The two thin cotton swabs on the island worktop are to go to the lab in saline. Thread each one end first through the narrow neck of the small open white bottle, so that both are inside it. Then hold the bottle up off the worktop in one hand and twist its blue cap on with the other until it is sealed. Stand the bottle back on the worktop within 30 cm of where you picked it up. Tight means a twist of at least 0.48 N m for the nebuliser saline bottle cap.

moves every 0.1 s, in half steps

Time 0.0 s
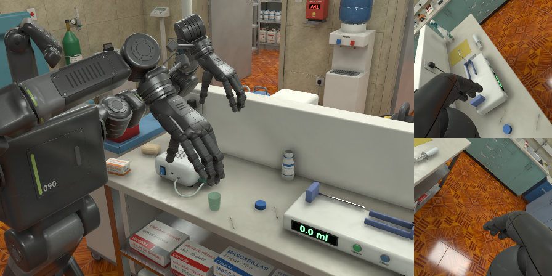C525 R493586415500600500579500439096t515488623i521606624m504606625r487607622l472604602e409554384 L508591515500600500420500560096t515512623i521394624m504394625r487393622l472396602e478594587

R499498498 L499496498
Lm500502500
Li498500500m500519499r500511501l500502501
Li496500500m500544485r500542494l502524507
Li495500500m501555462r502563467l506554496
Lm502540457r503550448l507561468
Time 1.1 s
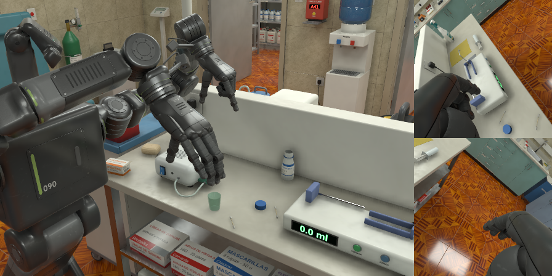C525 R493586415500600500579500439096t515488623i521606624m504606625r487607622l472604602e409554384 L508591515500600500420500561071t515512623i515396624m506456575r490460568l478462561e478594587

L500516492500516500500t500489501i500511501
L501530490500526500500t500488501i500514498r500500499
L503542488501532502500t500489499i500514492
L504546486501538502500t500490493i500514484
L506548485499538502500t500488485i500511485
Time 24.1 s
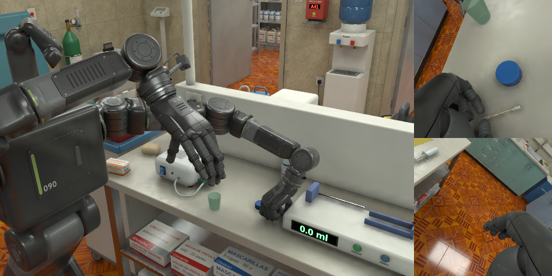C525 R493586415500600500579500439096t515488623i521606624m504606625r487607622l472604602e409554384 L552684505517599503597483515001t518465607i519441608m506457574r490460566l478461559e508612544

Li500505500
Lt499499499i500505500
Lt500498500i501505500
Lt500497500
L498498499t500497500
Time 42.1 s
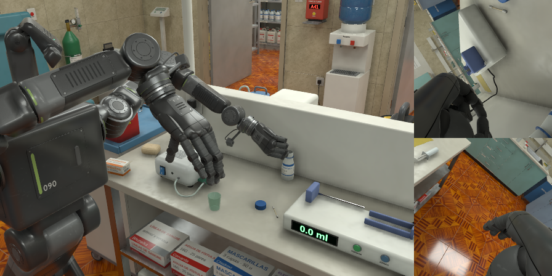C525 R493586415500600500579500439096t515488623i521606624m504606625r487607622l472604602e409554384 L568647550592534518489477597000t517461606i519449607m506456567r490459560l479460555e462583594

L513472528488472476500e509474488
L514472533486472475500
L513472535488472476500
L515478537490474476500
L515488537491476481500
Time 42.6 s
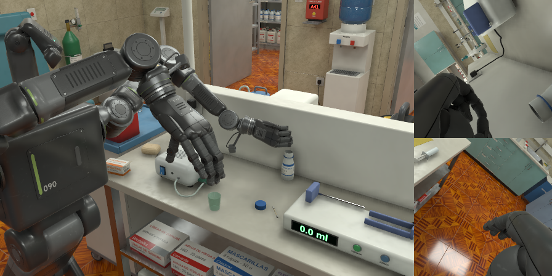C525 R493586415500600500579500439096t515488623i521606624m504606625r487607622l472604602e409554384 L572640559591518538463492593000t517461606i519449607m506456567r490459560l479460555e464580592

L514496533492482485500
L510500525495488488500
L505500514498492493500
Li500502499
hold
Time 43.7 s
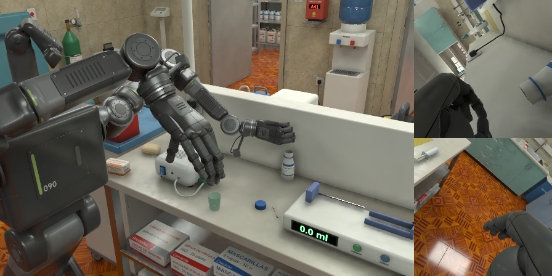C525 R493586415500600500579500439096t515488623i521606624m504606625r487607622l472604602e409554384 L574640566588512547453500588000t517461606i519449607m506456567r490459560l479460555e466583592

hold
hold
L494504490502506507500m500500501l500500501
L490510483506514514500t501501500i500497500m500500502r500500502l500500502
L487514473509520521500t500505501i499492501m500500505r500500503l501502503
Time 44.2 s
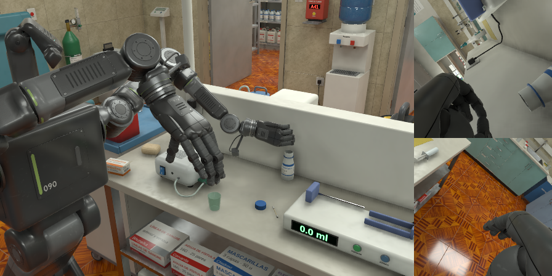C525 R493586415500600500579500439096t515488623i521606624m504606625r487607622l472604602e409554384 L573642563589517542459495591000t518461606i519447607m506456569r490459561l478460556e465582592

L484518469510524525500t500507502i499491501m500500505r500499503l501502503
L482520466511526528500t500505500m500501504r500500502
L483520464511526528500m500500502r500500502l500500501
L483520462510526530500l500499501
L483520464510526530500r500501501
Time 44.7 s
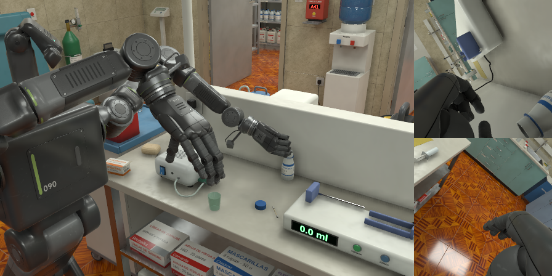C525 R493586415500600500579500439096t515488623i521606624m504606625r487607622l472604602e409554384 L569648554590536524484478596004t518467606i518439608m506457574r490459565l479461559e464580593

L485520465510526530500r500501501e491558518
L485522463513526528500e501558513
L484520460511528528500e514544502
L484520460510528530500
L484520460510526530500
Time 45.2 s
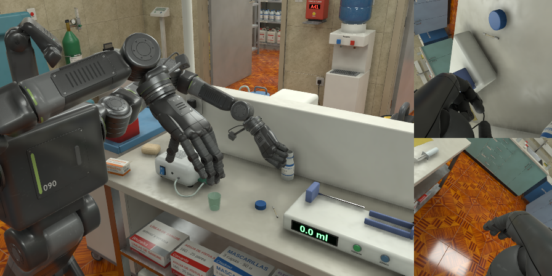C525 R493586415500600500579500439096t515488623i521606624m504606625r487607622l472604602e409553384 L565655545582557507513469594004t518467606i518439608m506456574r490459566l479461559e465591595

L486520461512526530500
L485522463512526530500
L487522463510526530500
L487522463511526528500
L485522463511526528500
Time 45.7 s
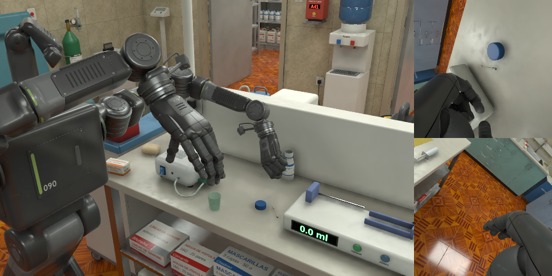C525 R493586415500600500579500439096t515488623i521606624m504606625r487607622l472604602e409554384 L562662535566575497543466584004t518467606i518439608m506456574r490459566l479461559e475597589

L485522463511526528500
L487520463510526530500
L488522461512526530500
L488522461513526528500
L486522461513526528500
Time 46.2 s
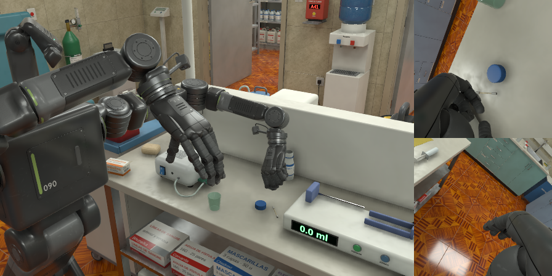C525 R493586415500600500579500439096t515488623i521606624m504606625r487607622l472604602e409553384 L558668525543590492569473568004t518467606i518439608m506456574r490459566l479461559e488605579

L487522463511526528500
L488522461511526528500
L488522461513526528500
L486522461513526528500
L486524461511526528500
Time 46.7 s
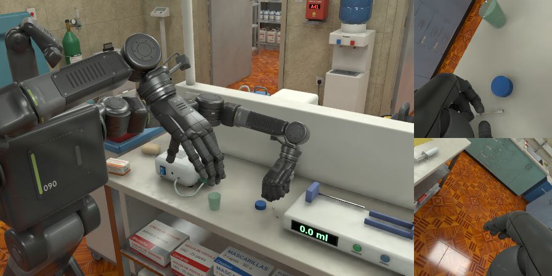C525 R493586415500600500579500439096t515488623i521606624m504606625r487607622l472604602e409553384 L554674517519598494586486549004t518467606i518439608m506456574r490459566l479461559e500613561

L489522466510522525500
L490518470511520522500
L489512478508516517500
L492508483505512512500
L494504492
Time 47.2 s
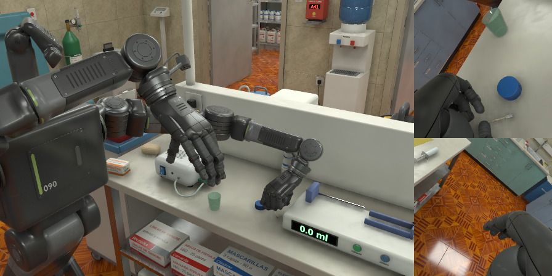C525 R493586415500600500579500439096t515488623i521606624m504606625r487607622l472604602e409553384 L552680510500600499594500533004t518467606i518439608m506456574r490459566l479461559e507617543

hold
hold
hold
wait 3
L496496501
hold
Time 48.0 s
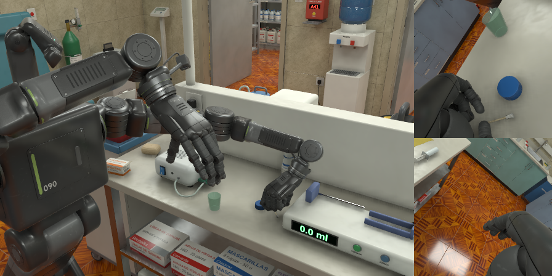C525 R493586415500600500579500439096t515488623i521606624m504606625r487607622l472604602e409553384 L552680510500600500594500533004t518467606i518439608m506456574r490459566l479461559e507617543

L496496501
hold
hold
L496500499
L496504499
L496508499
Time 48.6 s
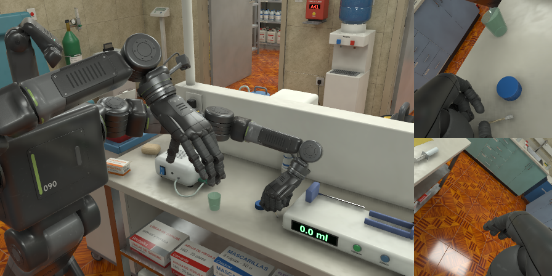C525 R493586415500600500579500439096t515488623i521606624m504606625r487607622l472604602e409553384 L551681510500600500594500533004t518467606i518439608m506456574r490459566l479461559e507618543

L498508499
L498508499
L498508499
L496510499
L496510499
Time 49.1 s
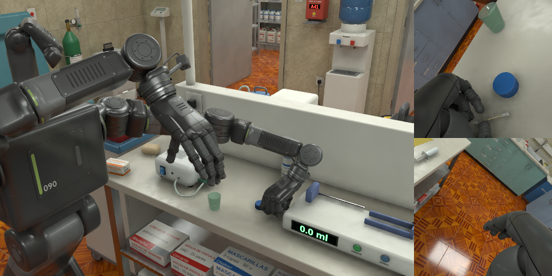C525 R493586415500600500579500439096t515488623i521606624m504606625r487607622l472604602e409553384 L551683510500600500594500533004t518467606i518439608m506456574r490459566l479461559e507619542

L496508499
L498508499
L498510501
L496496499
L498494501
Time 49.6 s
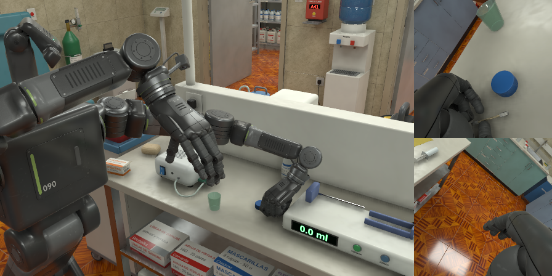C525 R493586415500600500579500439096t515488623i521606624m504606625r487607622l472604602e409553384 L551685509500600500594500533004t518467606i518439608m506456574r490459566l479461559e507620541

hold
hold
hold
hold
hold
L498498499
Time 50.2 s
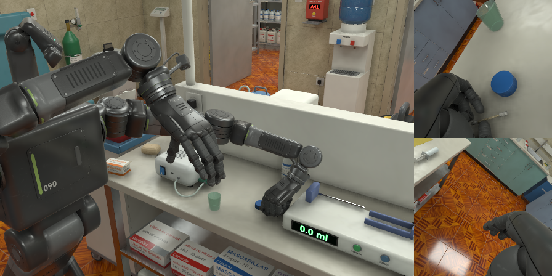C525 R493586415500600500579500439096t515488623i521606624m504606625r487607622l472604602e409553384 L551685510500600500594500533004t518467606i518439608m506456574r490459566l479461559e507620541

L498500499
L496500499
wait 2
L498500499t500498500i500502500
Lt500496500i500505500
hold
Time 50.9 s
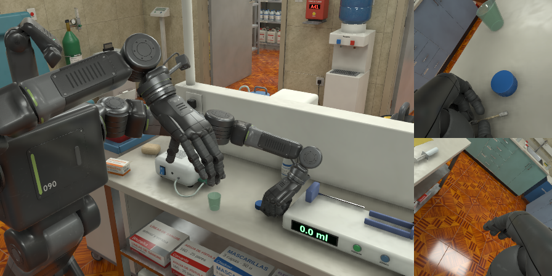C525 R493586415500600500579500439096t515488623i521606624m504606625r487607622l472604602e409553384 L551685510500600500594500533000t518464606i518443607m506456574r490459566l479461559e507620541

Lt500497501i501504501
Li501504501
Lt500498500i501504500
L498500501t500498500i500504500
Lt500496500
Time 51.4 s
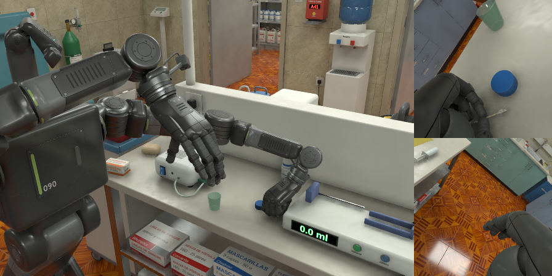C525 R493586415500600500579500439096t515488623i521606624m504606625r487607622l472604602e409553384 L551685510500600500594500533000t518462607i520448607m506456574r490459566l479461559e507620541

Lt500500499i499500500
Lt500498498i500502499m500500499r500500499l500500499
Lt501496497i501504497m500500497r500500497l500500497
Lt501497498i501503498l501500497
Lt500497499m500500497r500500497
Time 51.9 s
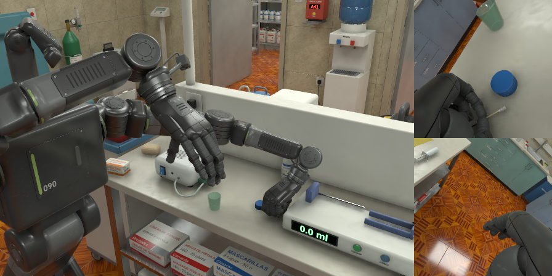C525 R493586415500600500579500439096t515488623i521606624m504606625r487607622l472604602e409553384 L551685510500600500594500533000t518461605i520448607m507456571r490460563l479461557e507620541

Lm500500497r500500497l501499498
Li500503499m500500497l500500498
L498498501m500500497r500499498l500499498
L498494501
L498490499
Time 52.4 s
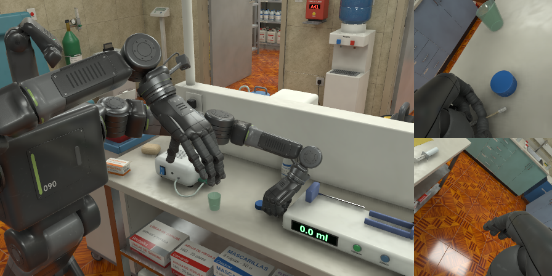C525 R493586415500600500579500439096t515488623i521606624m504606625r487607622l472604602e409553384 L551685510500600500594500533000t517460606i519448608m507456567r490459560l479460554e507620541

L496484499
L496478499i501504498m500500499r499499499
L496476499
L496478499
L496482499
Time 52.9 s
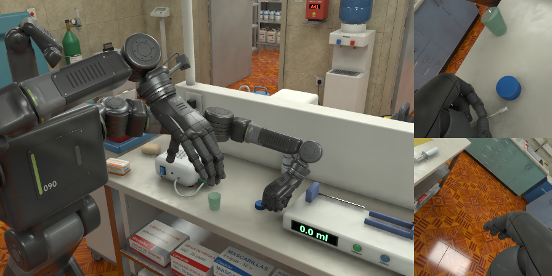C525 R493586415500600500579500439096t515488623i521606624m504606625r487607622l472604602e409553384 L551680510500600500594500533000t517461606i520449608m507456566r490458559l479460554e507618543

L498488499
hold
hold
hold
L498484501500498500500
L498472506499496498500
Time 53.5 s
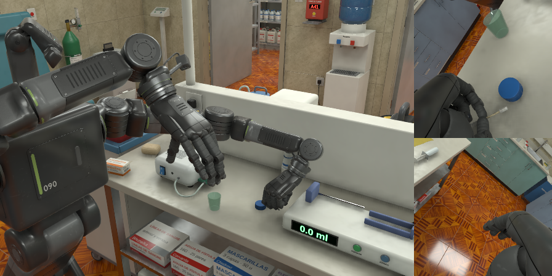C525 R493586415500600500579500439096t515488623i521606624m504606625r487607622l472604602e409553384 L551679510500600500594500534000t517461606i520449608m507456566r490458559l479460554e507618543

L502468515496490491500
L503472526494482484500
L505474535491474479500
L506474537490472476500
L506474537488472474500
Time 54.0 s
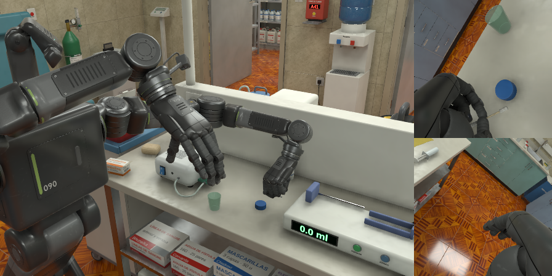C525 R493586415500600500579500439096t515488623i521606624m504606625r487607622l472604602e409553384 L554672516515599495586489549000t517461606i520449608m507456566r490458559l479460554e501614559

L508472538488472474500
L509472536488472474500
L509474536488470474500
L507474535488472474500
L506474537490472476500
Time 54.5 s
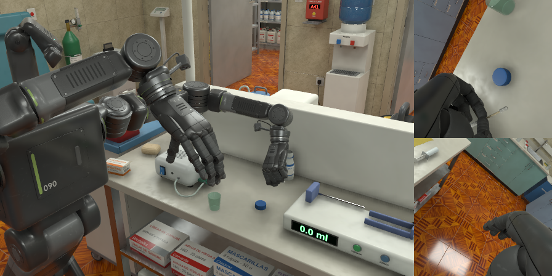C525 R493586415500600500579500439096t515488623i521606624m504606625r487607622l472604602e409554384 L558666526539592493567477571000t517461606i520449608m507456566r490458559l479460554e490606577

L509474536490472476500t501497499i501504497
L509474536488472474500
L509476536488472474500
L509474536488472474500
L509474534490472476500
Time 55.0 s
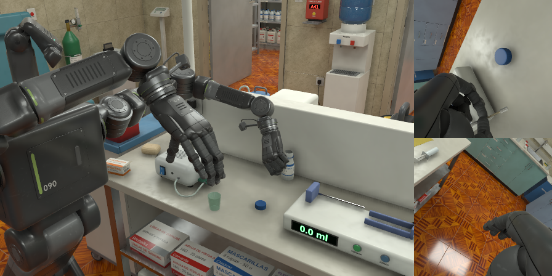C525 R493586415500600500579500439096t515488623i521606624m504606625r487607622l472604602e409554384 L562659536561579498538473588000t518461606i520449608m507456566r490458559l479460554e477597588

L509476534490472476500
L510476532488472474500e458480524
L509476534488470474500
L510474532488470474500
L511476534490472475500
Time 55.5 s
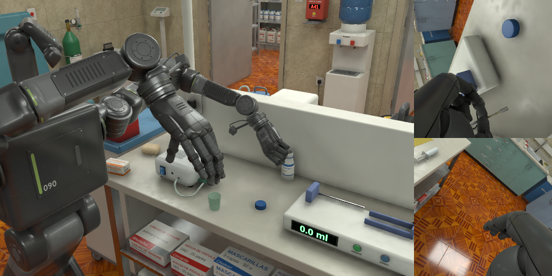C525 R493586415500600500579500439096t515488623i521606624m504606625r487607622l472604602e409554384 L565652545576564509508477597000t518461606i520449608m507456566r490458559l479460554e467590594

L512476532490472475500
L512476532490472475500
L512476532490472475500
L512476532490470475500
L512474530490472475500
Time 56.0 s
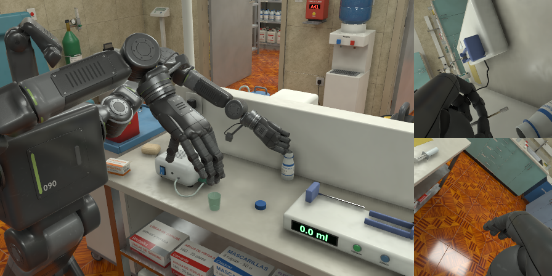C525 R493586415500600500579500439096t515488623i521606624m504606625r487607622l472604602e409554384 L569646555584548525479487597000t518461606i520449608m507456566r490458559l479460554e462581594

L513476527490474475500
L517484529490474476500
L517492536491476479500
L514500533494482484500
L509504527497488489500
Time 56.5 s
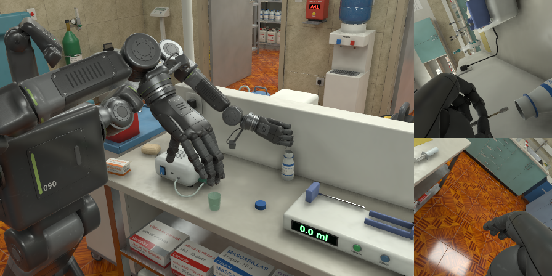C525 R493586415500600500579500439096t515488623i521606624m504606625r487607622l472604602e409554384 L573644564585536538460499591000t518461606i520449608m507456566r490458559l479460554e466574590

L505504514
hold
L499498498
hold
hold
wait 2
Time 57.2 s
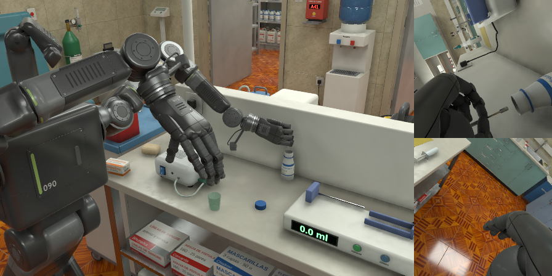C525 R493586415500600500579500439096t515488623i521606624m504606625r487607622l472604602e409554384 L573645566585535539458500591000t518461606i520449608m507456566r490458559l479460554e467575590

L501498498
hold
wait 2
L501504498
L502512499
L501522498
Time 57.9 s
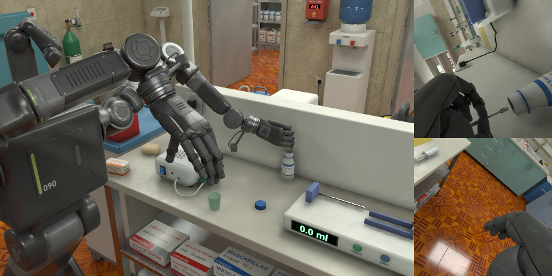C525 R493586415500600500579500439096t515488623i521606624m504606625r487607622l472604602e409554384 L574647566585535539458500591000t518461606i520449608m507456566r490458559l479460554e467577590

L499526498
L499526498
L499522498
L498516499
L499510498t501498499
